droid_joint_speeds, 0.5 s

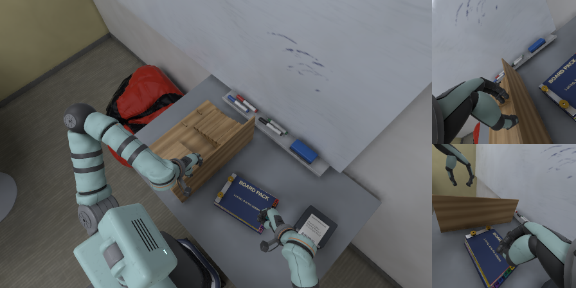R joints 63 67 -21 116 126 -86 53, 479 -136 962, -31 38 -87, 77 64 0, 0, tips 11 45 96, 17 37 99, 4 37 95. L joints 155 71 -107 137 -119 95 -101, 436 139 1013, 4 1 -100, -96 -27 -4, 35, tips 13 -16 104, 20 -63 105, 5 -63 105. Torso joints 131. Base. Camera 307 -203 1872, 26 37 -89, 72 -69 -8

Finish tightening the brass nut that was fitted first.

[0.00, 0.01, 0.00, 0.00, 0.01, 0.00, 0.00, 0.57, -0.002, 0.000, -0.002, 0.002, 0.004, 0.002, -0.003, 0.005, 0.002, 0.01, 0.00, 0.00, 0.00, 0.01, 0.00, 0.00, 0.57, 0.000, 0.000, 0.000, 0.000, 0.000, 0.000, 0.000, 0.000, 0.000, 0.000, 0.000, 0.000, 0.000]
